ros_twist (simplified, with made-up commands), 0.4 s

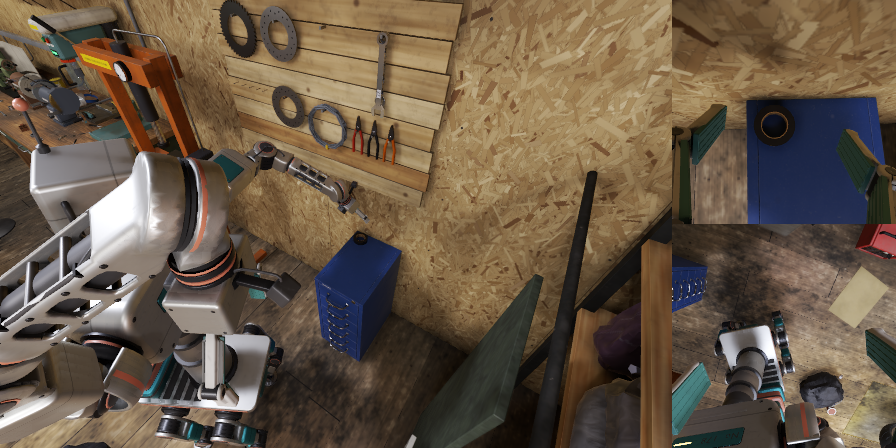R 453 -289 1444, 0 0 -100, 0 -100 0, 144. L 612 668 831, 35 39 -85, 72 -69 -2, 109. Camera 609 -486 1879, -7 72 -69, 100 7 -3

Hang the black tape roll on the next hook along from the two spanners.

right_twist: {linear: {x: 0.000, y: 0.000, z: 0.000}, angular: {x: 0.00, y: 0.00, z: 0.00}}
right_gripper: {position: 0.144}
left_twist: {linear: {x: 0.023, y: 0.040, z: -0.218}, angular: {x: -0.17, y: 0.13, z: -0.03}}
left_gripper: {position: 0.109}
